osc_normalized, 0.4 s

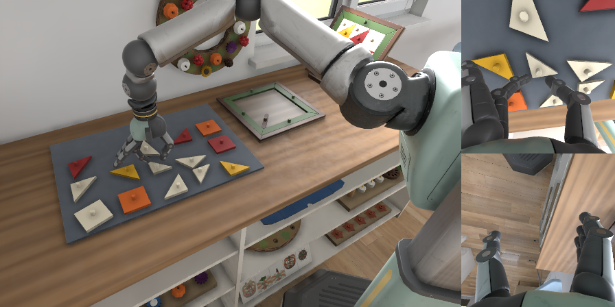R 424 -138 247, -1 -1 -100, 47 88 -1, 126, tips 0 -75 145, 23 74 147, 0 74 147, -23 74 147. L 63 743 60, 1 -1 -100, 46 -89 1, 23, tips 0 21 145, 23 -98 134, 0 -19 147, -23 -102 129. Base. Camera -505 401 646, 73 15 -67, 23 -97 3

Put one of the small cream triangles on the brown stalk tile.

[0.000, 0.000, 0.000, 0.000, 0.000, 0.000, -1.00, 0.000, 0.000, 0.000, 0.000, 0.000, 0.000, 0.000, 0.000, 0.000, 0.000, 0.000, 0.000, 0.006, -0.011, -0.110, 0.000, 0.000, 0.000, 0.64, 0.000, 0.000, 0.000, 0.000, 0.006, 0.005, 0.000, 0.000, 0.000, 0.000, 0.000, 0.000, 0.000, 0.000, 0.000]
